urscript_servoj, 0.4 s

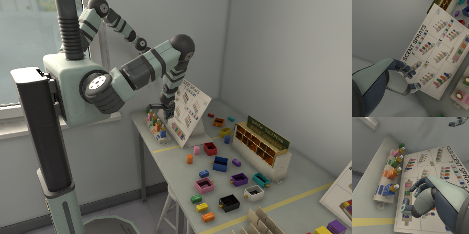R joints 120 11 31 117 7 20 -46, 447 -26 128, -1 -1 -100, 70 72 -1, 12, tips 14 22 91, 14 57 91, 6 37 63, -8 34 56. L joints 147 5 -12 102 -27 -14 -28, 555 209 297, -1 -1 -100, -86 50 0, 22, tips 12 -22 105, 20 -57 106, 5 -57 105, -8 -33 56. Torso joints 817. Base. Camera -182 -889 708, 55 70 -46, 79 -61 2
servoj([2.0954, 0.1997, 0.5415, 2.0448, 0.1206, 0.3448, -0.7990]) # right
rq_move(217) # right
set_thumb([0.014, 0.022, 0.091]) # right
set_index([0.014, 0.057, 0.091]) # right
set_middle([0.006, 0.037, 0.063]) # right
set_ring([-0.008, 0.034, 0.056]) # right
servoj([2.5665, 0.0871, -0.2098, 1.7841, -0.4765, -0.2381, -0.4930]) # left
rq_move(185) # left
set_thumb([0.012, -0.022, 0.105]) # left
set_index([0.020, -0.057, 0.106]) # left
set_middle([0.005, -0.057, 0.105]) # left
set_ring([-0.008, -0.033, 0.056]) # left
set_torso([0.817])
set_base([0.000, 0.000, 0.0000])

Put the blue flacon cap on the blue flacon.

servoj([2.0963, 0.2005, 0.5413, 2.0472, 0.1205, 0.3466, -0.7992]) # right
set_thumb([0.014, 0.021, 0.091]) # right
set_ring([-0.008, 0.034, 0.055]) # right
servoj([2.5688, 0.0859, -0.2097, 1.7869, -0.4763, -0.2371, -0.4929]) # left
set_middle([0.005, -0.057, 0.106]) # left
set_ring([-0.008, -0.033, 0.055]) # left
set_base([0.013, 0.011, -0.2397])
